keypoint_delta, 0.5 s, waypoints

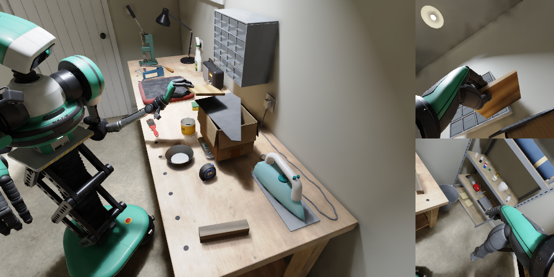R -382 375 281, 0 100 0, 71 0 -71, 96, tips 15 -12 123, 21 106 124, 4 106 125, -13 107 122, -28 104 102. L -78 463 994, 98 0 18, 0 100 0, 5, tips 17 -35 124, 21 -56 126, 3 -54 125, -13 -52 121, -28 -51 109. Camera 749, 0 61 79, 100 0 0

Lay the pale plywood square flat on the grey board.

R500500500 L540512419497503506498513507t496466483i498526487m502511494r500503499l501501500
